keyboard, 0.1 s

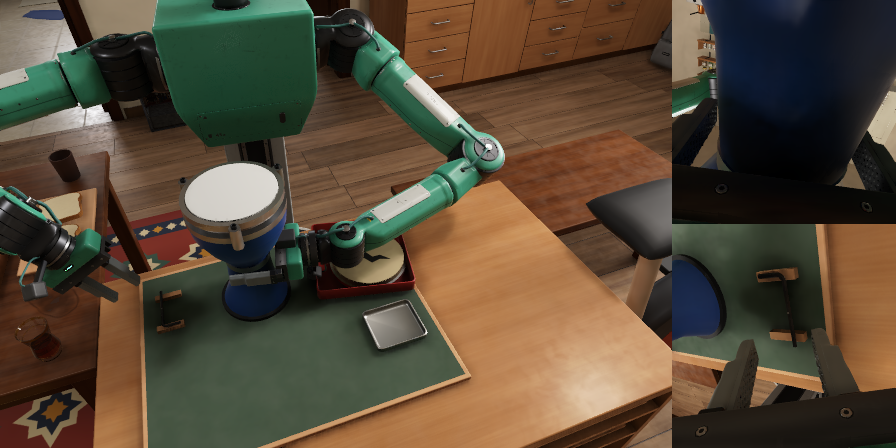R -416 638 540, 47 87 12, -83 49 -29, 44. L -211 630 599, -99 0 -12, 12 1 -99, 104. Base. Camera 753, -3 68 74, 100 4 0

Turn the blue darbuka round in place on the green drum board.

L> w1 e4
